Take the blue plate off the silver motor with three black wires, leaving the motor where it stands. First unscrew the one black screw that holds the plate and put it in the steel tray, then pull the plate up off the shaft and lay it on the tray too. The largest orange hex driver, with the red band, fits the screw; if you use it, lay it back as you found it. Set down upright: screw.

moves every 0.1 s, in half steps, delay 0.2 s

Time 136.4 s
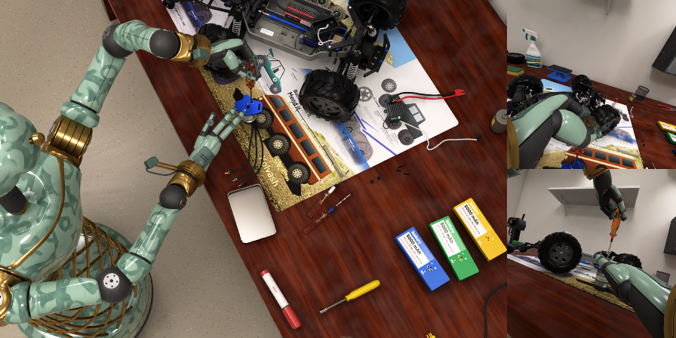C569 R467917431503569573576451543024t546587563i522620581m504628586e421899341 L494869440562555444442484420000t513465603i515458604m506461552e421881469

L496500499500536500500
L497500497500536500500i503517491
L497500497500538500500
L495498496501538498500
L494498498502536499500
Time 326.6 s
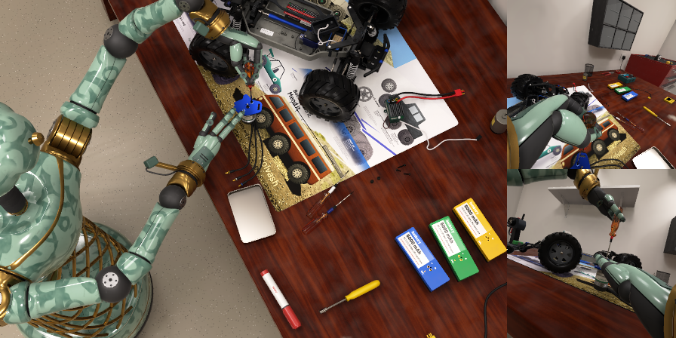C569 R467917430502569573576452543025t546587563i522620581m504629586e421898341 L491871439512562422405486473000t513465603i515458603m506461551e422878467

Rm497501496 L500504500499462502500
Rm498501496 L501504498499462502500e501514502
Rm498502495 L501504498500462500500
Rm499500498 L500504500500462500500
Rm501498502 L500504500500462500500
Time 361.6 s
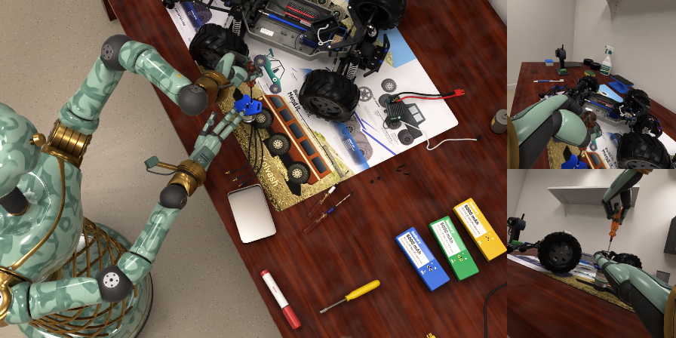C569 R467917431502569573576452543024t546587563i522620581m504629586e421898341 L495871443578562508522486403000t513465603i515458604m506461551e426857448

Rm498497504 L497500497500538500500t504473485i504520489e491530541
L497498497500538500500t503477488i503515492e499542539
Rm498498503 L497500497500536500500i503516492e503546534
L497500497500536500500e502546530
Rm498498502 L497500497500536500500t504474486i504519490e504544524
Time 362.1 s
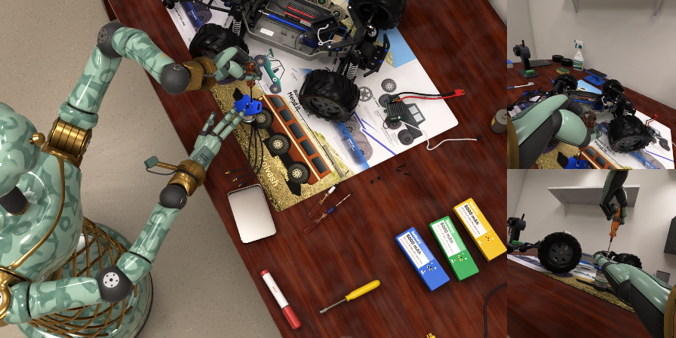C569 R467916431502569573576452543024t546587563i522620581m504629586e421898341 L495871442576562480486486402000t513465603i514458604m506461551e422865460

L497500497500536500500t504472483i505522487
L497500497500536500500t505469481i506525484e501538517
L494498498500536500500t504470482i505524486
L496500499500536500500t503477488i503517492
L497498497500538500500i503516492
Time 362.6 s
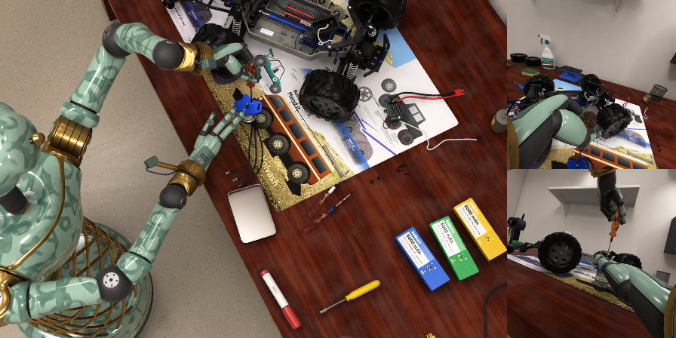C569 R467916431502569573576452543025t546587563i522620581m504629586e421898341 L494871441564562455453486413000t513465603i515458603m506461551e422876466

L495498496500538500500
L494500498500536500500
L496500499500536500500
L496500499500536500500
L494500498502536499500
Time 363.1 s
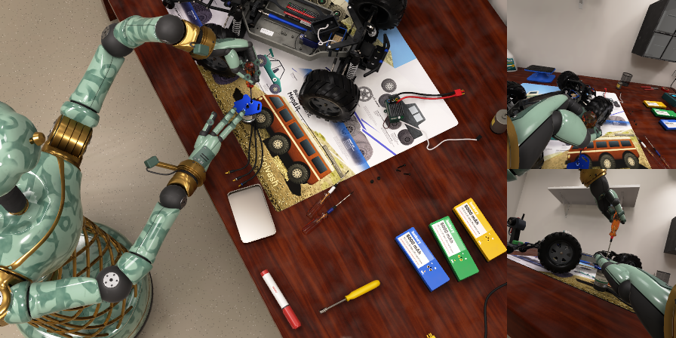C569 R467917431502569572576452543025t546587563i522620581m504629586e421898341 L493871440544562435425485435000t513465603i515457604m506461551e420881469

L495500496502538499500
L497500497500538500500
L496500499500536500500
L494500498502536501500
L494498498502538501500t503476487i503518490
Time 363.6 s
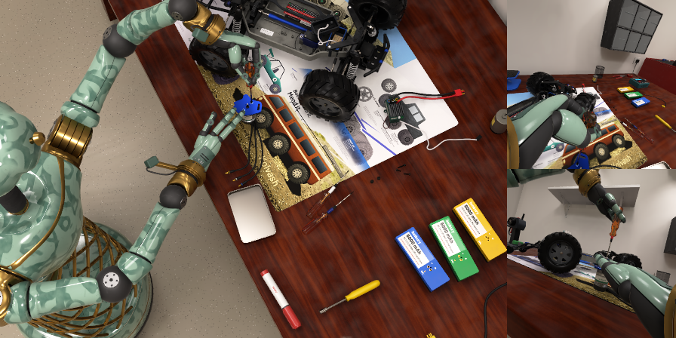C569 R467917431502569572576452543025t546587563i522620581m504629586e421898341 L492871439518561423407486466000t513465603i515457604m506461551e421880468

L496500499500538500500t504473485i504521488
L496500499500536500500t505470482i505524485
L494500498502522499500t505469481i505525484
L494500498501508498500
Lt504473485i504520489
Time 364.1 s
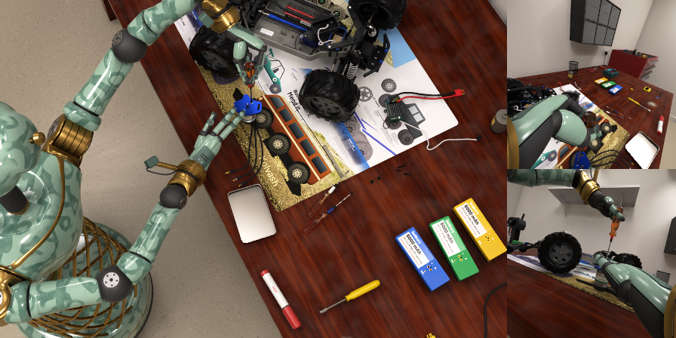C569 R467917431502569572576452543025t546587563i522620581m504629586e421898341 L491871439491562422401485499000t513465603i515458604m506461551e427874461

Rm498497502 L496500499t503477488i503516492
hold
hold
L495502496t503477489
Rm497499501 L495506496
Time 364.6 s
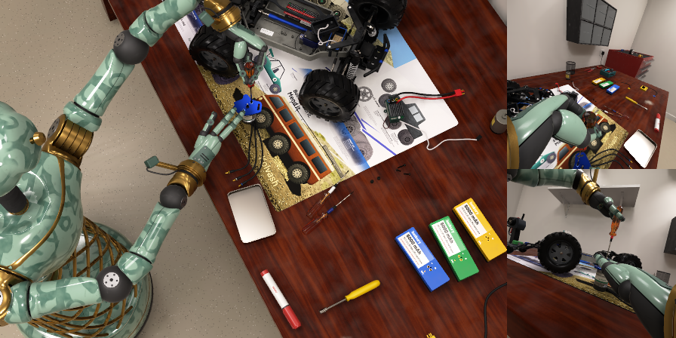C569 R467917431502569572576452543024t546587563i522620581m504628585e421898341 L490871439490561422401486501000t513465603i514457604m506461551e428873460

R492502498 L496506499502488501500
L498504499502472501500t504474486i504520489
L499504498500464500500t504471483i505522487
Rm498499502 L501504498500462500500t505469480i506525484
Rm499499502 L501504498500460500500i505525484
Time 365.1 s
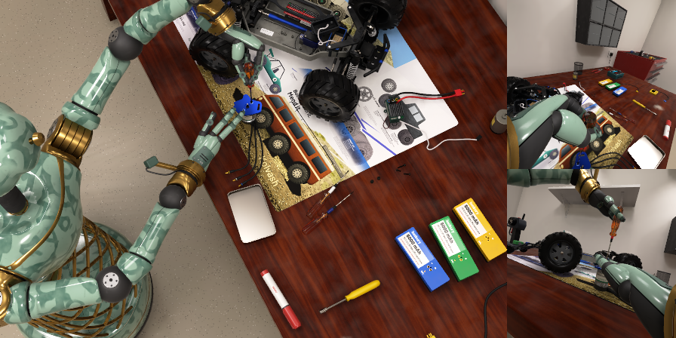C569 R467917431502569572576452543025t546587563i522620581m503629584e421898341 L491871439501562422402486488000t513465603i515458604m506462551e425875464

Rm499498503 L501504498500460500500
Rm499496504 L500504500500462500500t504469481
Rm499496504 L500504500498462501500e498518506
L500504500498462501500
Rm499496504 L500504500500462500500t505469481i505524485
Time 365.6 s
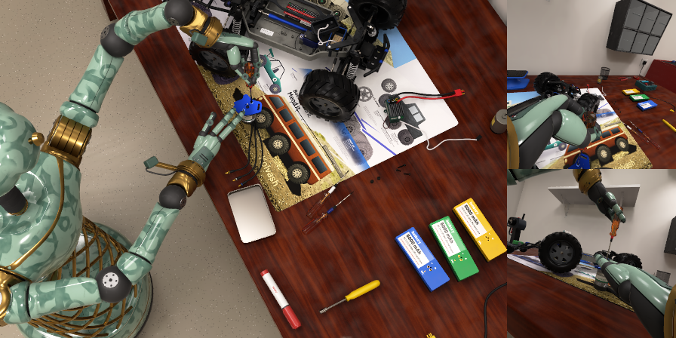C569 R467917430502569572576452543025t546587563i522620581m503629585e421898341 L492871439529562427413486453000t513465603i515458604m506461551e420881469

Rm499496505 L501504498500462500500
L500504500500462500500
L500504500500462500500
L500504500500462500500
L500504500499462502500
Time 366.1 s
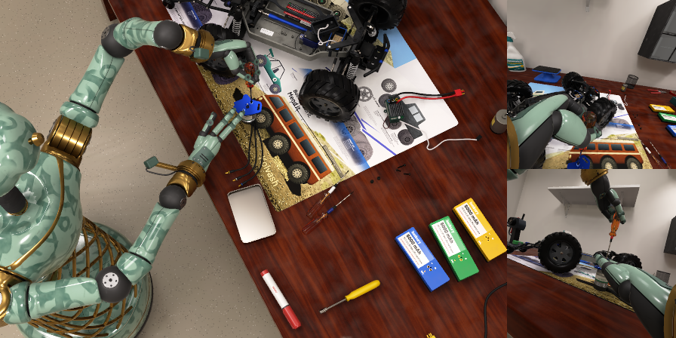C569 R467917430502569573576452543025t546587563i522620581m504629586e421898341 L493871440553562442435486426000t513465603i515458604m506461551e420881469

L500504500498462501500
L500504500498462499500
L500504500500462500500
L500504500500462500500
Rm498497504 L500504500500462500500
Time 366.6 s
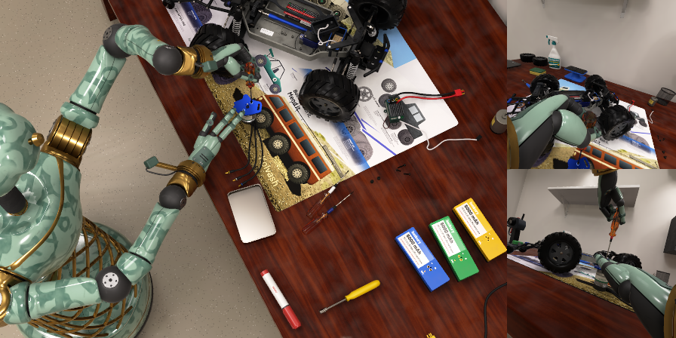C569 R467917430502569573576452543025t546587563i522620581m504629586e421898341 L494871441570562464465486407000t513465603i515458604m506461551e423876466

L501504502500462500500
Rm498497502 L499504502500462500500
Rm498497503 L499504502500462500500
L499504502498462499500
L500506500498462499500
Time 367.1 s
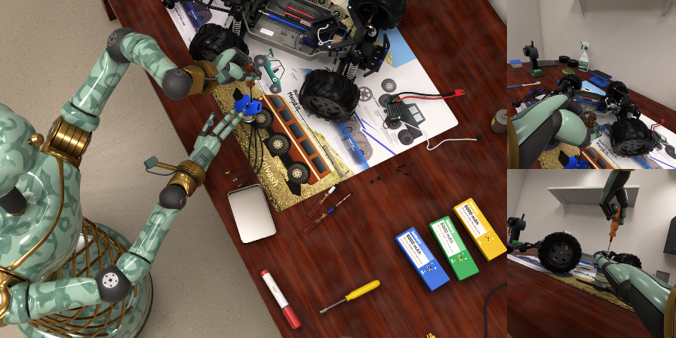C569 R467917430503569573576452543024t546587563i522620581m504629586e421898341 L495871442578562491500486401000t513465603i515458604m506461551e426868459

L500506500500462500500e516474457
Rm498498501 L499506502500460500500e511470453
Rm498498501 L499506502500460500500e510472449
Rm498498500 L499506502500462500500e511476447
L501506502500464500500e511482445
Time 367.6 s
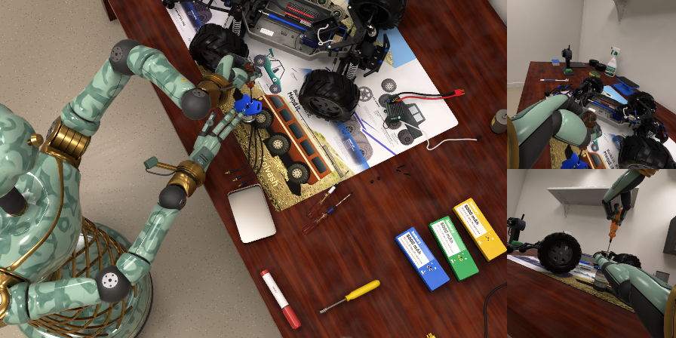C569 R467916430503569573576451543024t546587563i522620581m504628587e421898341 L494871444576562519535486407000t513465603i515458603m506461551e430861448

Rm498498500 L499506502500476500500
Rm498496501 L500504500500490500500
Rm498499499
Rm498497502 L498506499
Rm498497504
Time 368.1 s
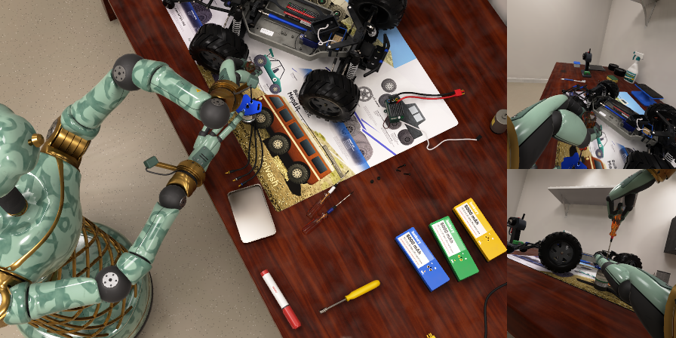C569 R467917431502569572576452543024t546587563i522620581m504628584e421898342 L494871445570562535554486417000t513465603i515458603m506461551e432857437

hold
hold
Rm499497504 L502502501
Rm499501500 L502500501500502500500
Rm499497504 L498500499501516498500
Rm498499502 L496498499501530498500
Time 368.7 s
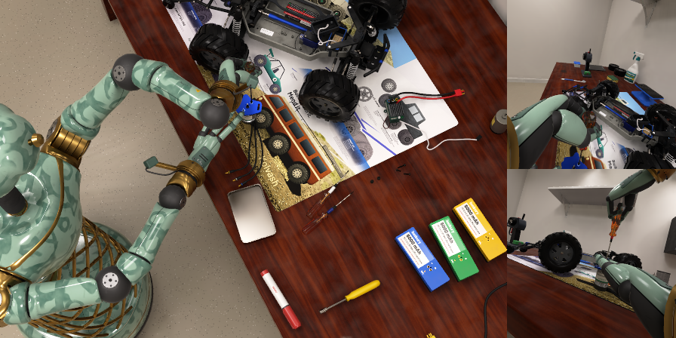C569 R467917430502569572576452543024t546587563i522620581m503628584e421898341 L494871444570562535554486417000t513465603i515458604m506461551e432857437

Rm498498503 L496498499500536500500
Rm498498503 L497500497500538500500
Rm498497504 L497500495500538500500t504471483i504522487
Rm498496505 L497498497500536500500t503476487i503517491
Rm499496505 L497500497500536500500t503477488i503516492
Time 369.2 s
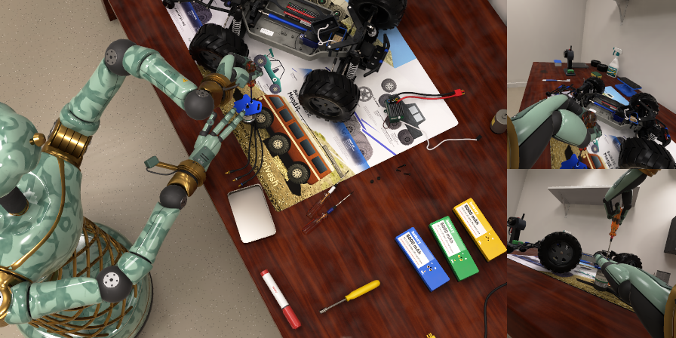C569 R467917431502569572576452543025t546587563i522620581m503629585e421898341 L495871444577562516531486406000t513465603i515458604m506461551e427857446

L497500497500538500500
L497500497500538500500t503477489e491532539
Rm499497503 L497500497500536500500e500542537
L497500497500536500500e503548534
L497500497500536500500
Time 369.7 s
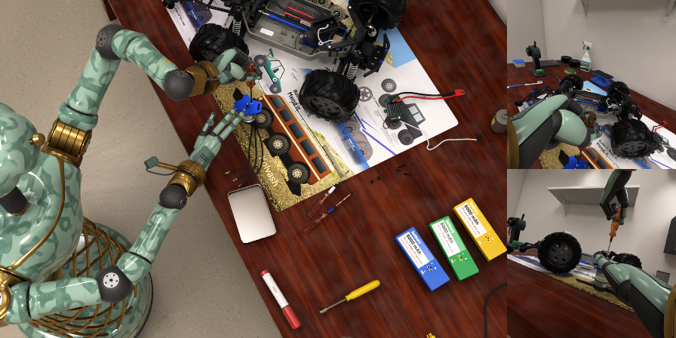C569 R467916431502569573576452543025t546587563i522620581m504629586e421898341 L495871442577562487495486401000t513465603i514458604m506461551e422863458

L496500499500536500500e502544523
L497498497500536500500
L496500499500536500500e501538517
L494500498500538500500
L496500499500538500500
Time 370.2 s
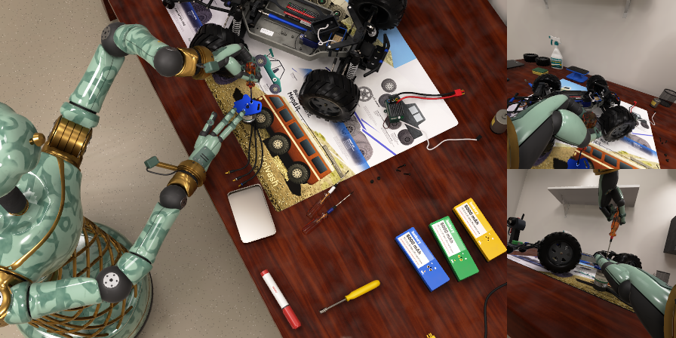C569 R467917431502569573576452543025t546587563i522620581m504629586e421898341 L494871441568562461461486409000t513465603i514458604m506462551e421874466

L497498497500536500500t503476487i504518490
Rm498497503 L497500497500536500500t503477488i503517491
L497500497500536500500
L494500498500536500500i503516492
L494500498500538500500
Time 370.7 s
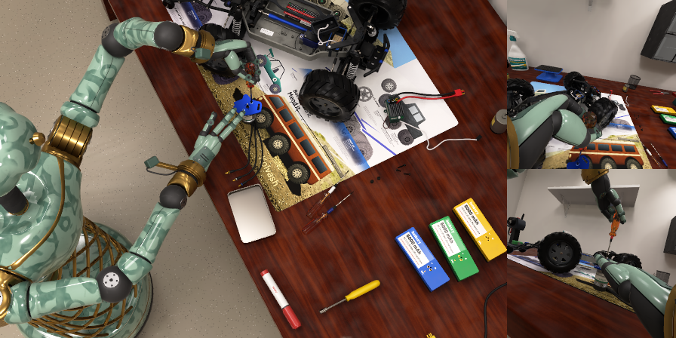C569 R467917431502569573576452543025t546587563i522620581m504629586e421898341 L493871440550562439431485429000t513465603i514458604m506462551e420881469

L496500499500538500500
L497500497501536498500
L497500497502536499500
Rm498497504 L496500499502536501500
L494500498500536500500
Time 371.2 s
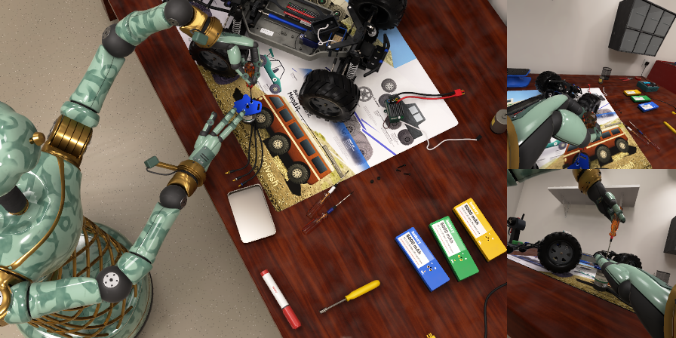C569 R467917431502569573576452543025t546587563i522620581m504629585e421898341 L492871439525561425411485458000t513465603i515458604m506462551e421881469

L494500498500538500500
Rm498498503 L494500498500538500500
L496500499501534498500t504474486i504520489
Rm498496504 L496500499502520499500t504472484i504523487
Lt505469481i505525484
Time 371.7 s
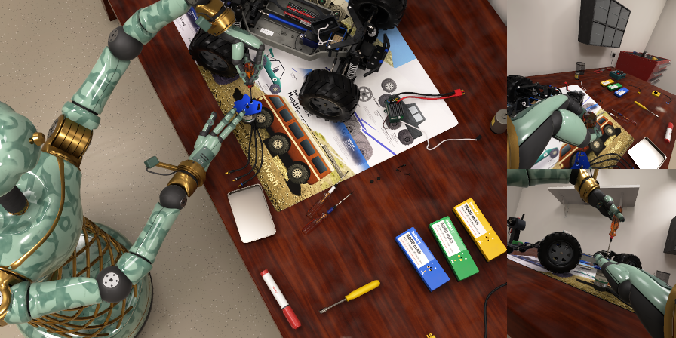C569 R467917431503569573576452543025t546587563i522620581m504629586e421898341 L491871439497561421401485492000t513465603i515458604m506462551e426875463

Rm498497502 L494500498500500500500t504474486i504519489
R492502500 Lt503477489i503516492
Rm498498501 L496500499t503477488
Rm498498501
Rm498498500 L497502497
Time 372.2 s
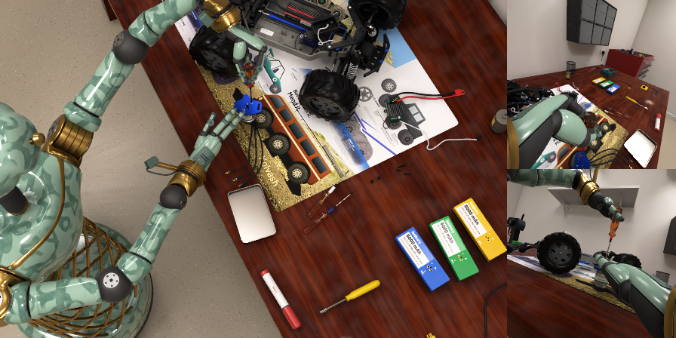C569 R468916430503569573576451543024t546587563i522620581m504628587e421898341 L490871439490562422401486501000t513465603i514458604m506462551e428873460

L496506499500498500500
Rm498498500 L496506499500484500500
Rm498497501 L499506498500470500500t503474486i504520489
R494502498m498498501 L501506498500464500500t504471483i505523486
Rm499500499 L501506498499462502500t505469481i506525484
Rm499501499 L501504498499462502500i505525484
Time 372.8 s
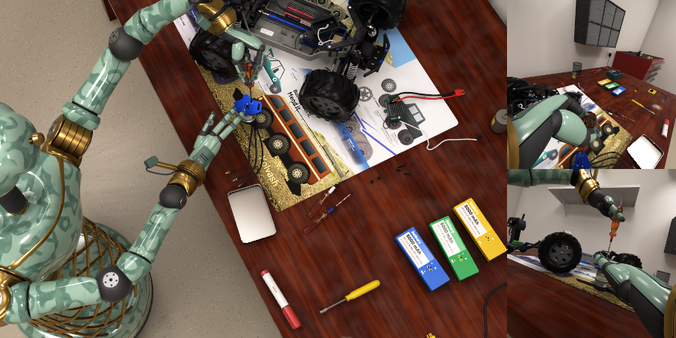C569 R467917431502569572576452543024t546587563i522620581m503628585e421898341 L491871439500562421402486489000t513465603i514458604m506462551e425876464

Rm499497504 L501504498500462500500i505524485
L501504498500462500500
Rm499496505 L500504500500462500500e498518506
L500504500500462500500
Rm499499502 L500504500498460501500
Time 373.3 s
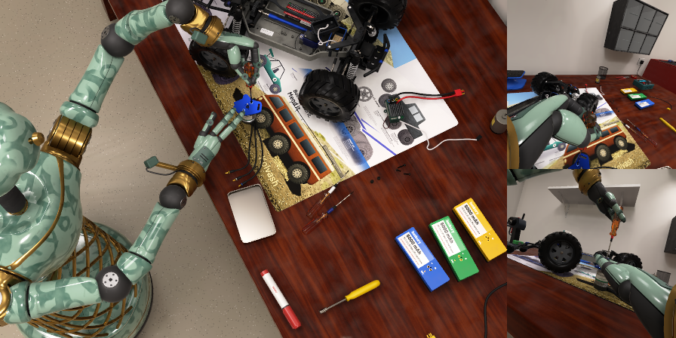C569 R467917431502569572576452543025t546587563i522620581m503629584e421898341 L492871439527562426411486456000t513465603i515458603m506461551e420881469

L500504500498462501500
Rm499498503 L500506500500462500500
L500504500500462500500
Rm499497504 L502504499500462500500
Rm499496505 L502504501500462500500
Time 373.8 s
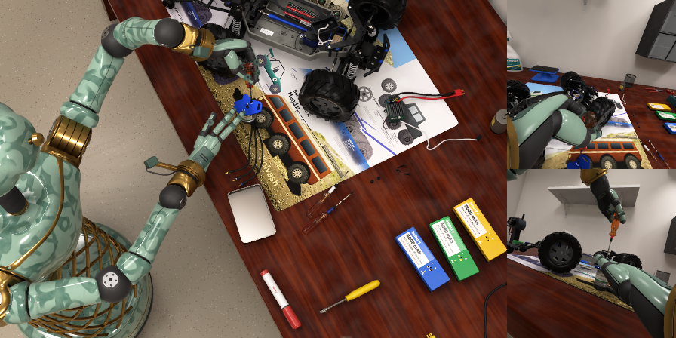C569 R467917430502569572576452543025t546587563i522620581m504629585e421898341 L493871440552562441433486427000t513465603i515458604m506461551e420881469

L500504500498462499500
L500504500498462499500
L500504500500462500500
L499504502500462500500
L499504502500462500500
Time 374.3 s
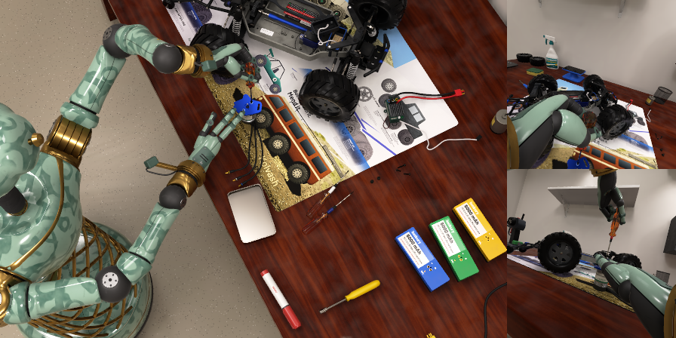C569 R467917430503569573576452543024t546587563i522620581m504629586e421898341 L494871441569562462463486408000t513465603i515458604m506461551e423876465

L500504500500460500500
L500504500500460500500
Rm498497503 L501504502498462499500
L499506502498462499500
L499506502500462500500
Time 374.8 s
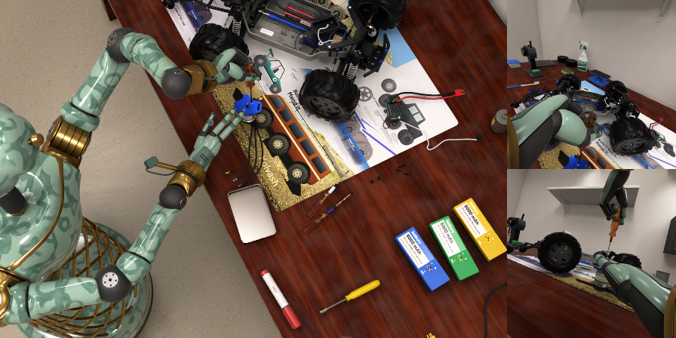C569 R467917430503569573576452543024t546587563i522620581m504629586e421898341 L495871442578562490498486401000t513465603i515458604m506461551e427868458

L499506502500462500500e512472458
L500506500500462500500e507468452
L499504502500462500500e510472449
L499506502500462500500e513478447
L499506502500464500500e513484447
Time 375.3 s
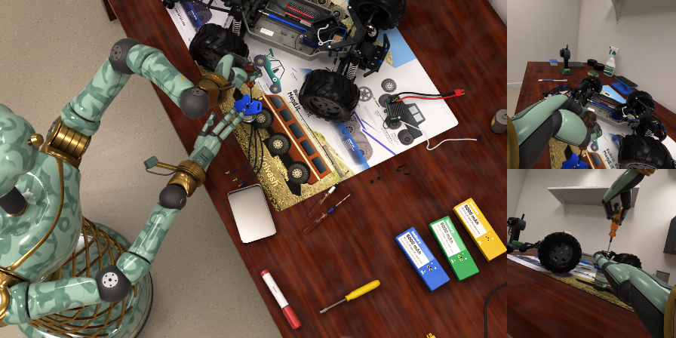C569 R467917430503569573576452543024t546587563i522620581m504629586e421898342 L494872443577562518533486407000t513465603i515458604m506461551e430860447

L499504502500478500500
hold
R494502500
Rm498497503
hold
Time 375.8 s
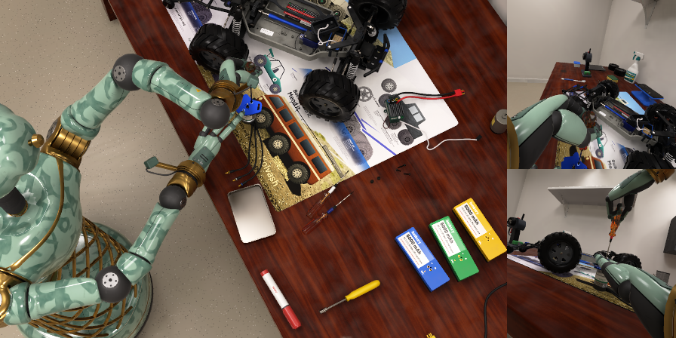C569 R467917430502569573576452543024t546587563i522620581m504629586e421898342 L494872444570562535554486417000t513465603i515458604m506461551e432857437

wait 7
Rm499497504
hold
hold
Rm499497503
Rm499497504
hold
Rm499498503 Lt504469481
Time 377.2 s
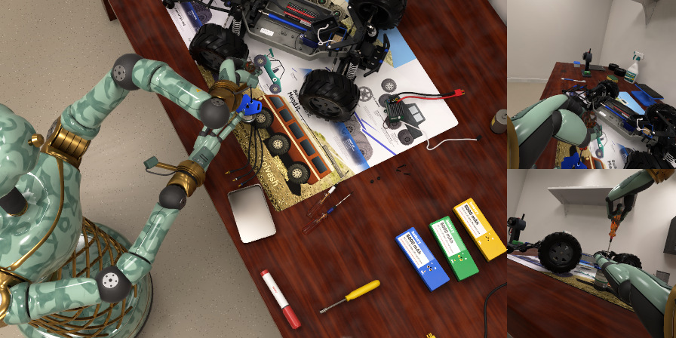C569 R467917430503569573576452543025t546587563i522620581m504629586e421898341 L494872445570562535554486417000t513465603i515458604m506461551e432857437

Rm499495505
Rm499494506
Rm498497502
hold
Rm498499500
Rm498499500
Rm498499500
Rm498499499
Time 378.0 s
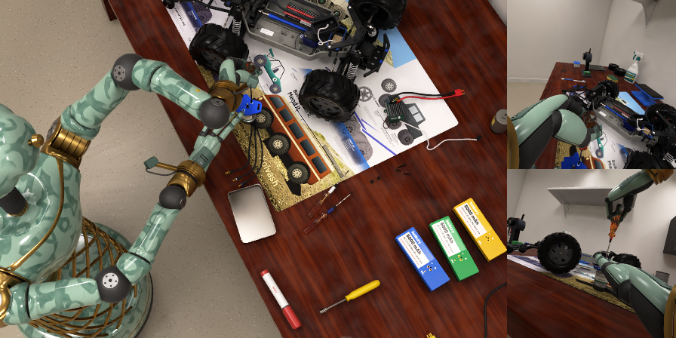C569 R467916430503569573576451543024t546587563i522620581m504628587e421898341 L494872445570562535554486417000t513465603i515458604m506461551e432857437

Rm498499499
Rm497498499
hold
Rm498496501
Rm498498500
Rm498499500
Rm498498501
L498502499
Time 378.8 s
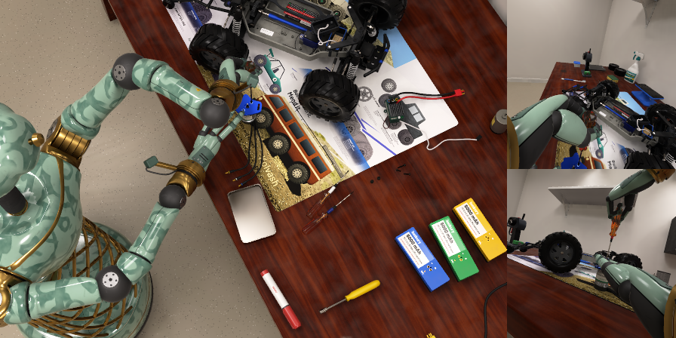C569 R467917431502569572576452543024t546587563i522620581m503628584e421898341 L494872445570562535554486417000t513465603i515458604m506461551e432857437

Rm499498503 L498500499
L500498500500514500500
L499498498500530500500t504469480
Rm498498504 L497498497501536498500t503471482i504522487
L496498499501536498500t504470482
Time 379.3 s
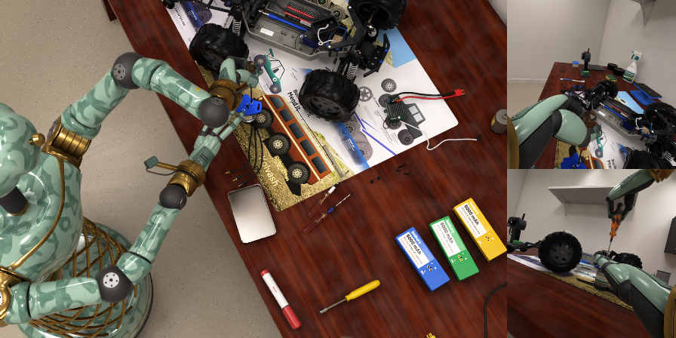C569 R467917431502569572576452543024t546587563i522620581m504629583e421898341 L495871445571563532551486415000t513465603i515458604m506461551e431856439

R494500498 L497500497500538500500t504469481i505524485
Rm498496505 L497500497499538502500t503474485i503519489
Rm498497504 L497500497500536500500t502477488i502515492
L497500497500536500500
L497500497500536500500
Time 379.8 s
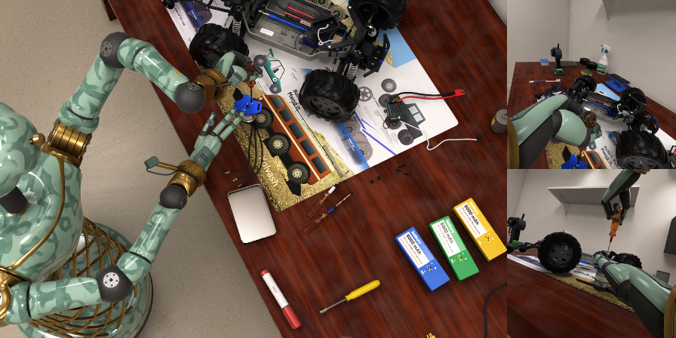C569 R467917431502569573576452543024t546587563i522620581m504628585e421898341 L495871443578562505517486403000t512465603i515458604m506461551e424858451

Rm498498502 L497500497500538500500e498542537
L497500497500538500500e505550535
L498500499500536500500e504546528
L497498497500536500500e504544524
L497498497500536500500
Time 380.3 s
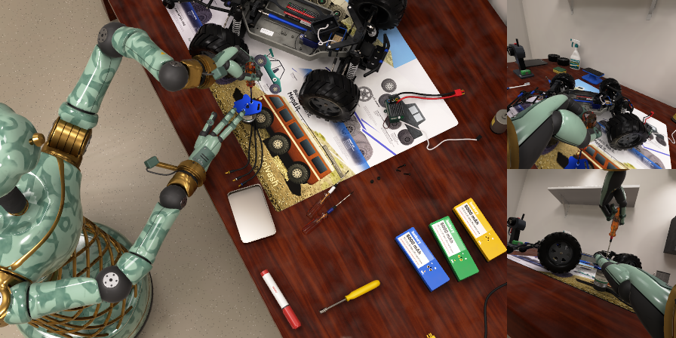C569 R467917431502569573576452543024t546587563i522620581m504629586e421898341 L495871442575562476482485403000t512465603i516458604m506461552e422868462

Rm498498503 L497500497502536501500e501538517
L495500496501536498500
L496500499501536498500
Rm498499502 L496498499500538500500t504477488i502516492
L497500497500538500500
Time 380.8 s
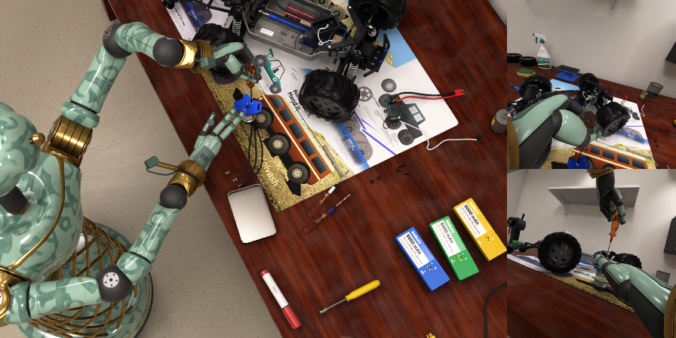C569 R467917431502569573576452543025t546587563i522620581m504629586e421898341 L494871440562562452449485415000t512465603i516458604m506461552e422878467

L497500497502536501500
L495500496502536501500
Rm499497503 L494500498500538500500
Rm499499501 L496500499500538500500
Rm498498502 L496498499500536500500t504474486i504520489
